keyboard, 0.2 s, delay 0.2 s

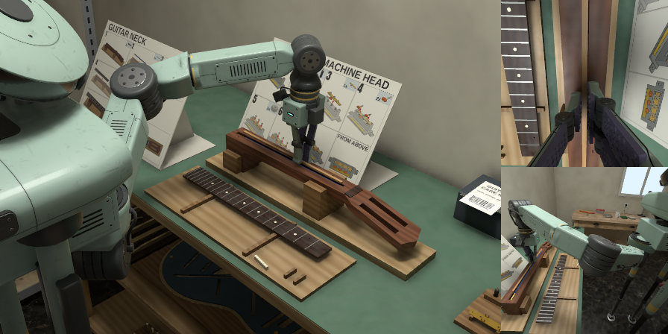R 117 730 1248, -1 100 2, 72 0 69, 5. Base. Camera 1718, 0 52 85, 100 0 0

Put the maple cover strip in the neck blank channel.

> f3 s1 x5
